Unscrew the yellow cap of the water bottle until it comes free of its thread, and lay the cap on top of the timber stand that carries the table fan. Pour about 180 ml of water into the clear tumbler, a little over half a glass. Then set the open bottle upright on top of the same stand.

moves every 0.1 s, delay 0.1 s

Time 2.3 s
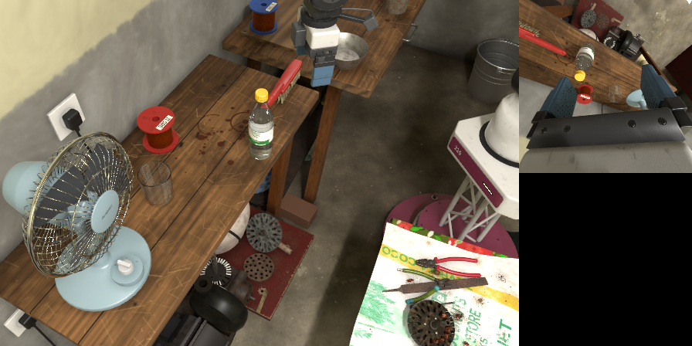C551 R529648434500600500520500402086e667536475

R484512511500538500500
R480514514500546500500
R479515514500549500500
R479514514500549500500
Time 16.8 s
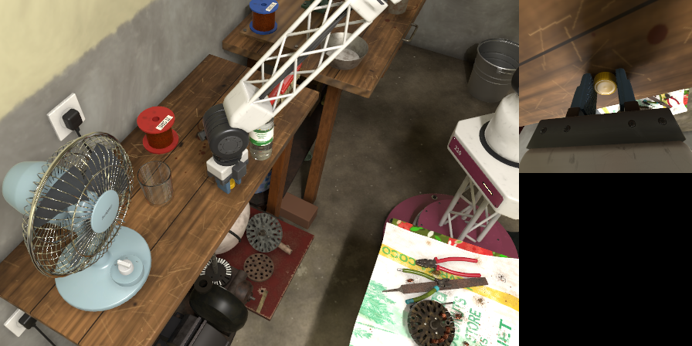C551 R484734424500600500563500577031e594578455

hold
hold
hold
R500494500500500500540
R500487499501500501540
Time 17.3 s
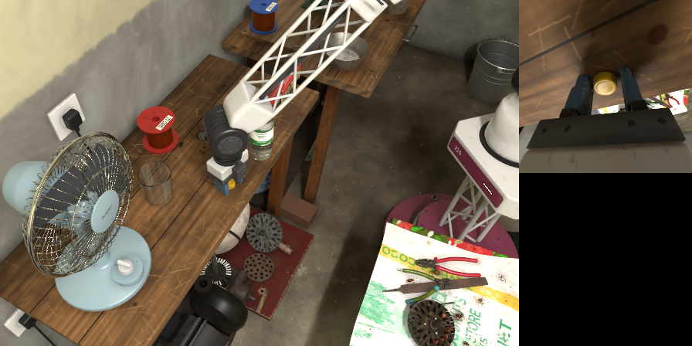C551 R484735424500600500563500577042e594578455

R502476498504500504537
R506470497507500508500
R510468495512500514500
R513471493516500518500
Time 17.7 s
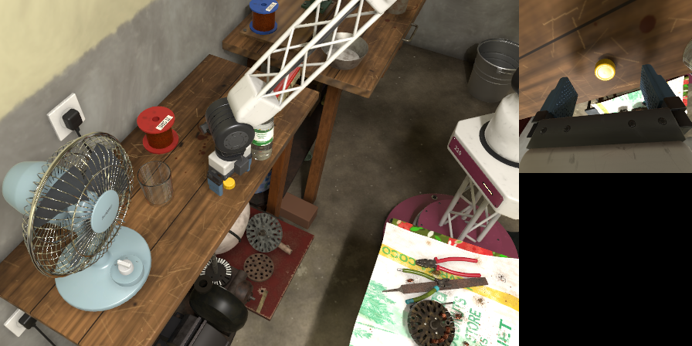C551 R485726423494600505563500577094e601573455

R516474494517500519500
R518478497516500519500e532483490
R521482500516500519500
R524484503517500518500
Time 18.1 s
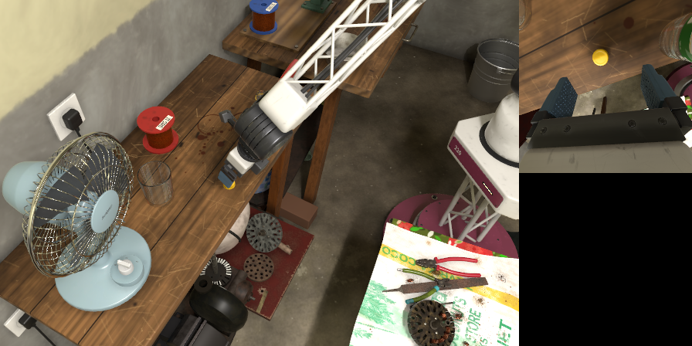C551 R491715422468591526563500577094e615565452

R528486507517500519500
R531488512518500520500
R531489515519500522500
R528492522520500523500
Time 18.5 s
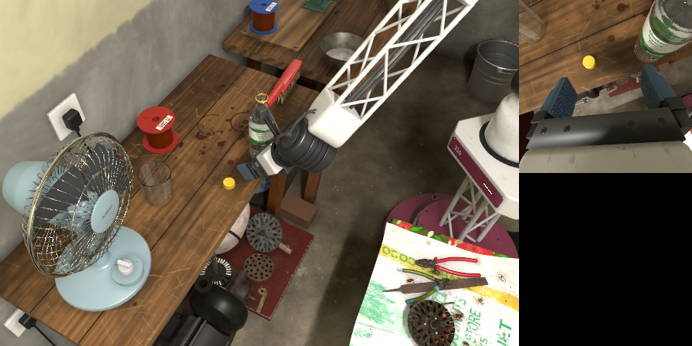C551 R503708425444570545563500577094e629562450

R525496527520500523500
R522499529519500521500
R519500527517500519500
R513500521513501515500
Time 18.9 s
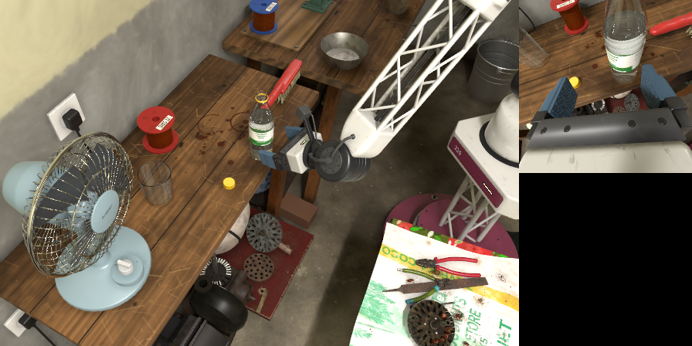C551 R513706435427534559563500578094e634565450

R508500514509501509500
R504501507505501504500
hold
hold
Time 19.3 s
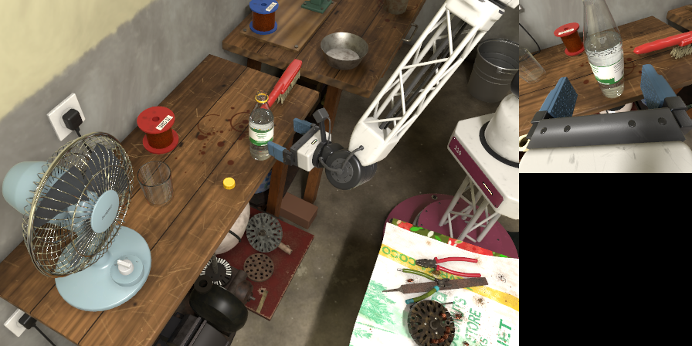C551 R517706442423514563563500577094e633569450

R499499500500500500500
hold
R497500503
R492502508
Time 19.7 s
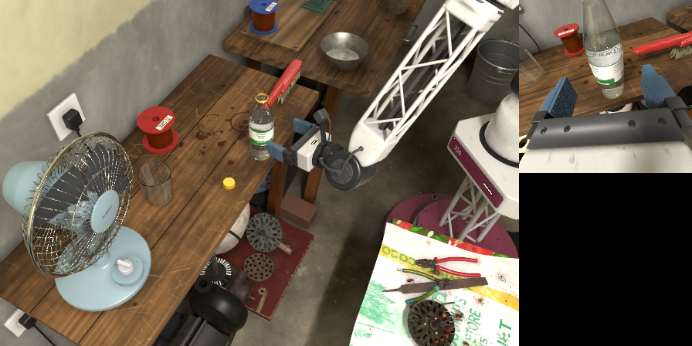C551 R517706442423514563563500577094e632569450

R483504515
R474505522
R471505524
R474505522
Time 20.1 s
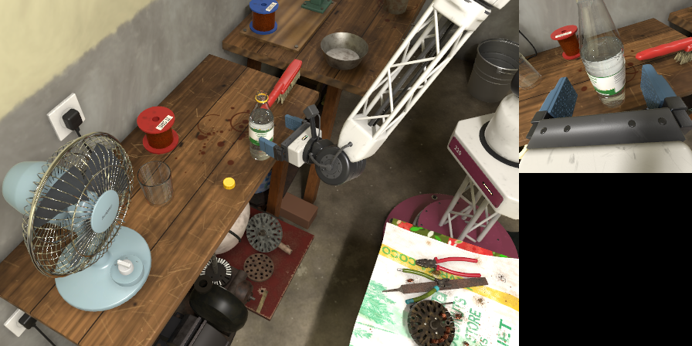C551 R510707447424514563563500577094e628571452

R481504516
R488502509
R495502505
R498501502
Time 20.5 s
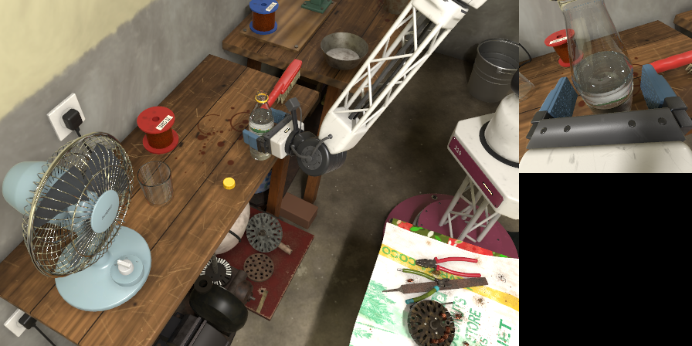C551 R501709454424514563563500577094e622573455

hold
R500500499500500500463
hold
hold
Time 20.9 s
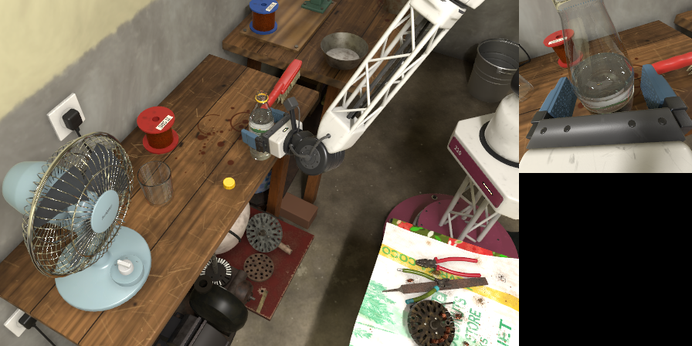C551 R501709455424514563563500577094e622573455

hold
hold
hold
hold
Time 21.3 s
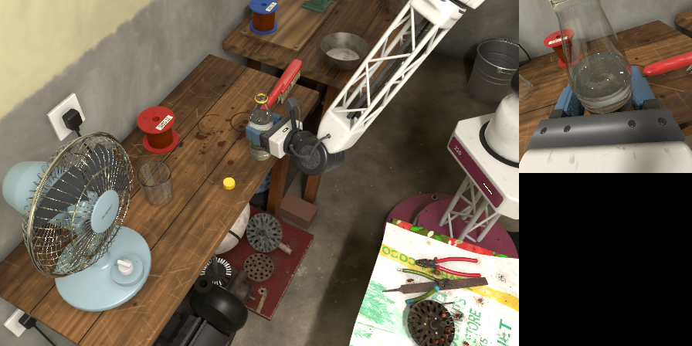C551 R501709455424514563563500577061e622573455

hold
R500500500500500500495
hold
hold
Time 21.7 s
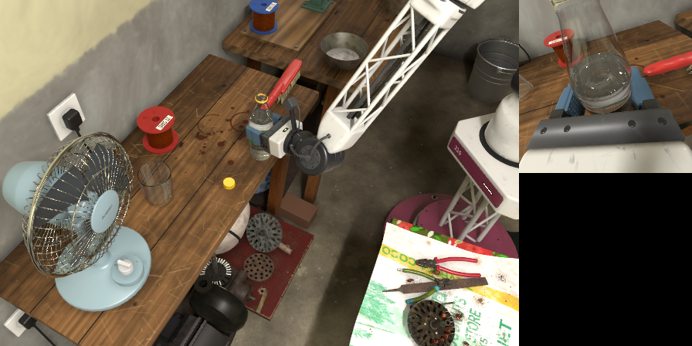C551 R501709455424514563563500577061e622574455

hold
hold
R500496500
R498493500
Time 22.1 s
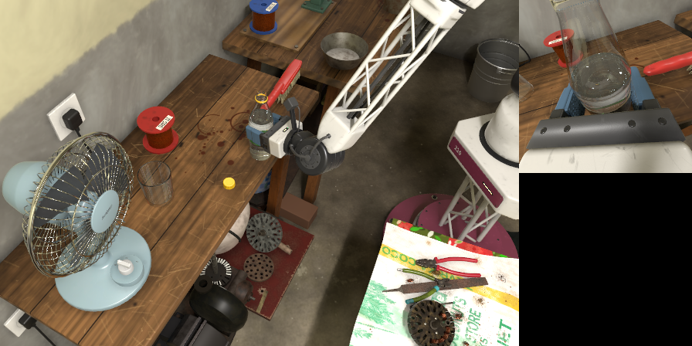C551 R501709455424514563563500577061e622573455

R492490498502500498500
R486490495505500496500
R478489492508500493500
R471491491511500491500
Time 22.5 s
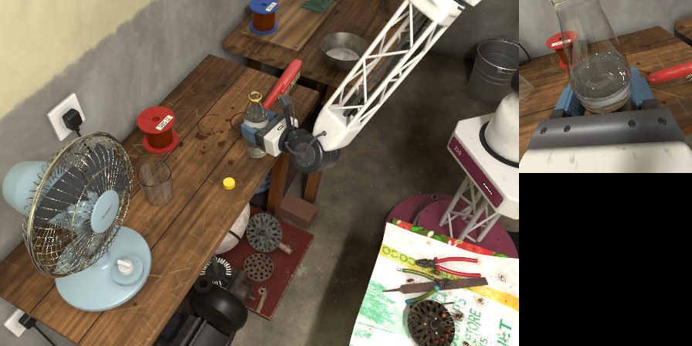C551 R497706453424514564563493577061e622573455

R468495490513500489500
R467497490515500487500
R469499490516499486500
R470500490516499487500
